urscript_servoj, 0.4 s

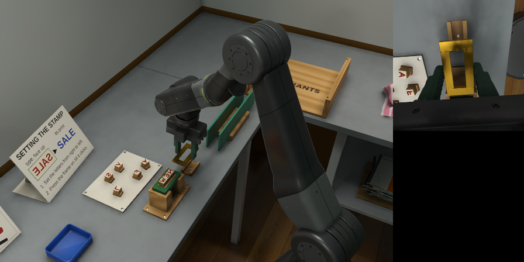R joints -6 40 86 1 51 72, 573 -14 102, 3 1 -100, -92 -39 -4, 43. Torso joints 489. Base. Camera -192 577 995, 59 -49 -64, -63 -77 1
servoj([-0.0975, 0.7023, 1.5036, 0.0112, 0.8983, 1.2616])
rq_move(156)
set_torso([0.489])
set_base([0.000, 0.000, 0.0000])

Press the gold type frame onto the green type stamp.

servoj([-0.2648, 0.5560, 1.6472, 0.0217, 0.7915, 1.4228])
rq_move(178)
set_base([0.000, 0.000, -0.0001])
